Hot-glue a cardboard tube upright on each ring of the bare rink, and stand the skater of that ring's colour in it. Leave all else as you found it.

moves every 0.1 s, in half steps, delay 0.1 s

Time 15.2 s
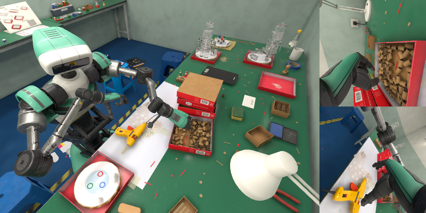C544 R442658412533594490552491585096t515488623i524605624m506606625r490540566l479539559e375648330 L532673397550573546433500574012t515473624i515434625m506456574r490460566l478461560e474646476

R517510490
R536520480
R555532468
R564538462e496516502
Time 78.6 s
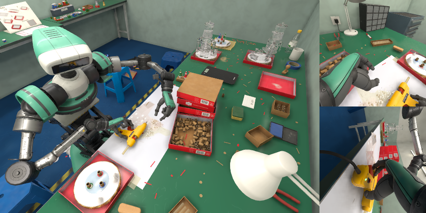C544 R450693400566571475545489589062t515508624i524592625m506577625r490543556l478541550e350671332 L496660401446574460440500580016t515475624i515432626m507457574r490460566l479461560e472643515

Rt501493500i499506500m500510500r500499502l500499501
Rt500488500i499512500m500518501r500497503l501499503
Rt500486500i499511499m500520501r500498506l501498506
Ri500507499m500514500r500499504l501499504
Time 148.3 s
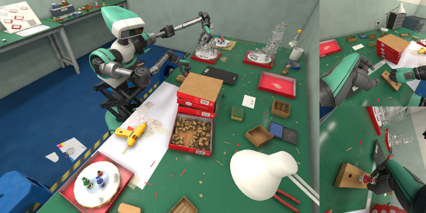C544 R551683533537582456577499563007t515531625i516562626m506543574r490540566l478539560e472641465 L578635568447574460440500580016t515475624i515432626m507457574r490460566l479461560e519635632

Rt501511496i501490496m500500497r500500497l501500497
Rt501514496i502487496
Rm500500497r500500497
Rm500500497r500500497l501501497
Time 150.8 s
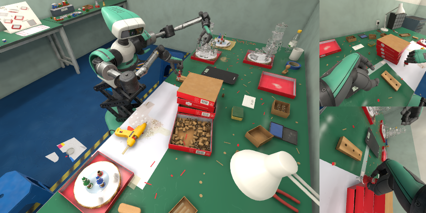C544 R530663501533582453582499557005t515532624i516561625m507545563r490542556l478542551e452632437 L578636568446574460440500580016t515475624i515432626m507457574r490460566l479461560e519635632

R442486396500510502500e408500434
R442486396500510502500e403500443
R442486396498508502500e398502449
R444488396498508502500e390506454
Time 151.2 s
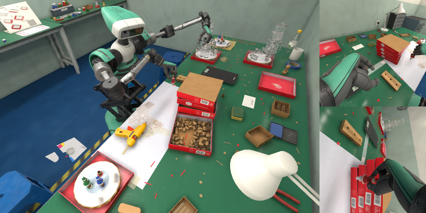C544 R518659479530582451586499552005t515532624i516561625m507545563r490542556l478542551e431633424 L578635568446574460440500580016t515475624i515432626m507457574r490460566l479461560e519635632

R448490395498508502500e389502466
R453488403500508500500
R455488411500508500500
R455490411500508502500
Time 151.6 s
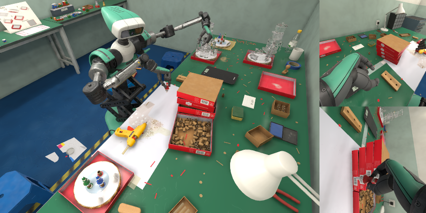C544 R507657459528582450588499547005t515532624i516561625m507545563r490542556l478542551e409633419 L578635568447574460440500580016t515475624i515432626m507457574r490460566l479461560e519635632

R453492407498508502500
R448492401498508500500
R444494400500508500500
R442496398500508500500
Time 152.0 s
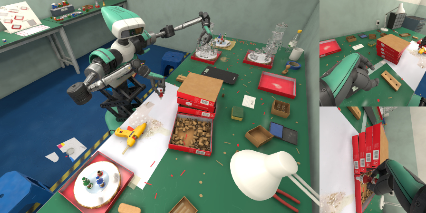C544 R496656439524582448591500542005t515532624i516561625m507545563r490542556l478542551e388634420 L578635568446574460440500580016t515475624i515432626m507457574r490460566l479461560e519635632

R440496400500508500500
R438498400498508500500
R436500401498508500500
R434502403500508502500
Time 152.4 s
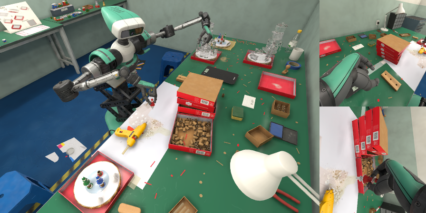C544 R483656418522582447593500537005t515532624i516561625m507545563r490542556l478542551e370633427 L578635568446574460440500580016t515475624i515432626m507457574r490460566l479461560e519635632

R433504405500508502500e437504533
R431504405500508500500
R431504405500508500500
R431506405500508500500
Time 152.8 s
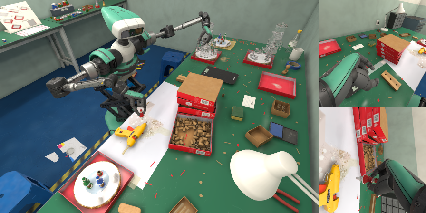C544 R469657399519582446595500532005t515532624i516561625m507545563r490542556l478542551e359634434 L578635568446574460440500580016t515475624i515432626m507457574r490460566l479461560e519635632

R431506405500508500500
R431506405498508500500
R431504405498508502500e487504512
R431504405500508502500e494508505
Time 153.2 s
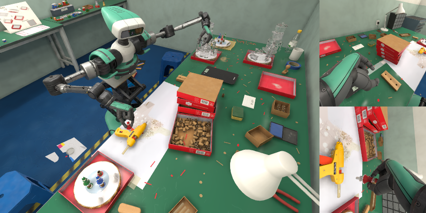C544 R454658379516582445596500527005t515532624i516561625m507545563r490542556l478542551e354633438 L578635568447574460440500580016t515475624i515432626m507457574r490460566l479461560e519635632

R431506405500510500500e500506500
R431504405498510500500t503514496i502487496r500501500e502504498
R431506405498508500500
R433504405500508500500
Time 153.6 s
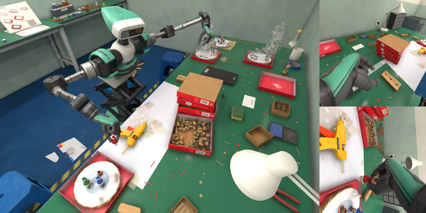C544 R439659360512582444598500521005t516533624i516561625m507545563r490543556l478542551e354635438 L578635568447574460440500580016t515475624i515432626m507457574r490460566l479461560e519635632

R431508407500508500500
R438514413498508500500
R445524426498506500500t500513496i502486495
R464536452
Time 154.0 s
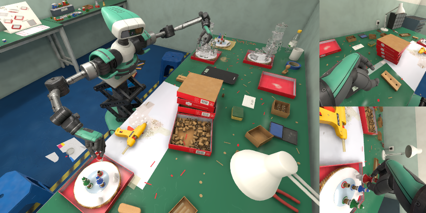C544 R426663342510582444599500516005t516533624i516561625m507545563r490543556l478542551e359635434 L578635568447574460440500580016t515475624i515432626m507457574r490460566l479461560e519635632

R483540478500502500500
R495528494
hold
hold
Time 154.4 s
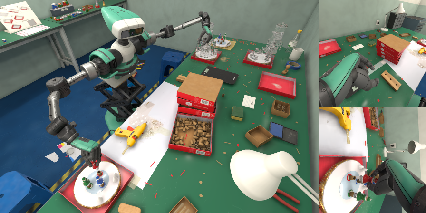C544 R424668339509582444599499516005t516533624i515561625m507545563r490543556l478542551e360635433 L578635568447574460440500580016t515475624i515432626m507457574r490460566l479461560e519635632

hold
hold
R500504498498500500500
R502508496
R501510494498500500500
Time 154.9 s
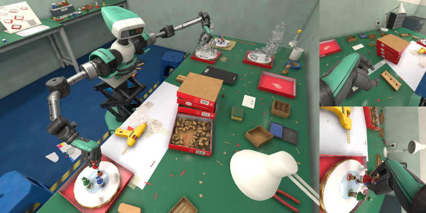C544 R424669339509582443599500516005t516533624i515561625m507545563r490543556l478542551e360635433 L578635568447574460440500580016t515475624i515432626m507457574r490460566l479461560e519635632

R501510494498500500500
R502510496496500500500
R502510498
R500510498
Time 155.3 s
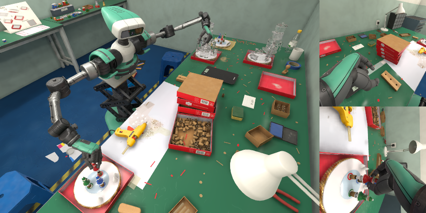C544 R424671338509581441599500516005t516533624i515561625m507545563r490543556l478542551e360635433 L578635568447574460440500580016t515475624i515432626m507457574r490460566l479461560e519635632

R500510500
R500510500
R500510500
R500508500
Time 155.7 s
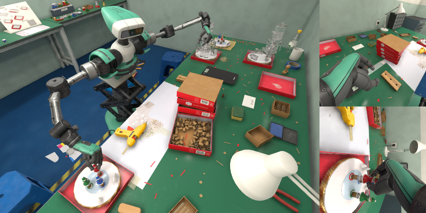C544 R424674337509581441599500516005t516533624i515561625m507545563r490543556l478542551e360635433 L578635568447574460440500580016t515475624i515432626m507457574r490460566l479461560e519635632

R500508500
R498510500
R498510500
R500510502
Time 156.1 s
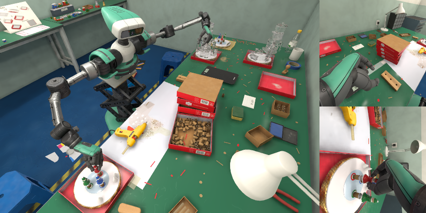C544 R424676337509580441599500516005t516533624i515561625m507545563r490543556l478542551e360635433 L578635568447574460440500580016t515475624i515432626m507457574r490460566l479461560e519635632

R500506500t499513496
R500502500
hold
hold
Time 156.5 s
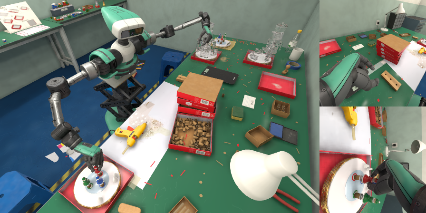C544 R424677338509580441599500516005t515533624i515561625m507545563r490543556l478542551e360635433 L578635568447574460440500580016t515475624i515432626m507457574r490460566l479461560e519635632

Rt501512496
Rt500506498i501493498
Rt500499500i500501500
hold
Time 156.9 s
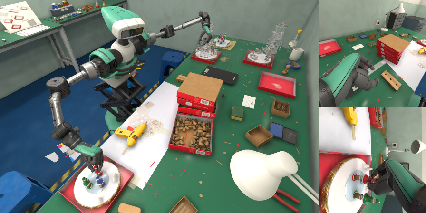C544 R424677337509580441599500516006t514532624i515562625m507545563r490543556l478542551e360635433 L578635568447574460440500580016t515475624i515432626m507457574r490460566l479461560e519635632

Rt500499500i500502500
Rt500498500i500502500
Rt500497500i500503500
R500500500t500492500i499508500m500500502r500499502l500499501
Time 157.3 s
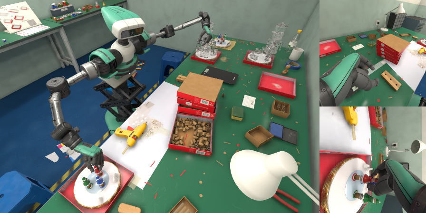C544 R424677337509581441599500516010t514530624i515564625m507545563r490543556l478542551e360635433 L578635568447574460440500580016t515475624i515432626m507457574r490460566l479461560e519635632

Ri500507500m500499507r500498506l501498505
Ri500505500m500498508r500499505l500498504
Rm500499508r500499503l501498506
Rt501499500r500498504
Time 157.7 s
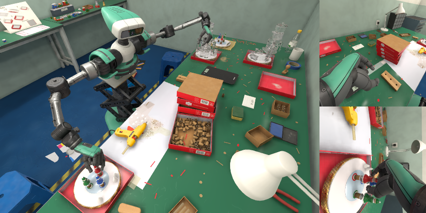C544 R424677337509581441599500516019t514523624i515571626m507543571r490541561l478540555e360635433 L578635568447574460440500580016t515475624i515432626m507457574r490460566l479461560e519635632

Rm499501503l501500504
Rl500500502
Rr500500502
Rm500500501l500500501
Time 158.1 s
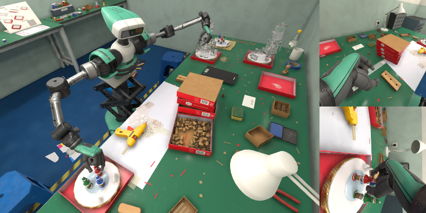C544 R424677337509580441599500516020t515523624i515572626m506544574r490539565l478539559e360635433 L578635568447574460440500580016t515475624i515432626m507457574r490460566l479461560e519635632

Rr500501501
Rr500501501
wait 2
R498486500
R498464500
R492440501
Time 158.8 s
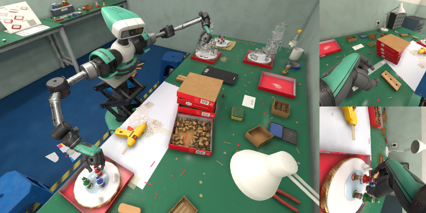C544 R424674337509580441599500516020t515523624i515572626m506543574r490540566l478539560e360635433 L578635568447574460440500580016t515475624i515432626m507457574r490460566l479461560e519635632

R484426502
R462428500
R436440501
R416454502e482506514
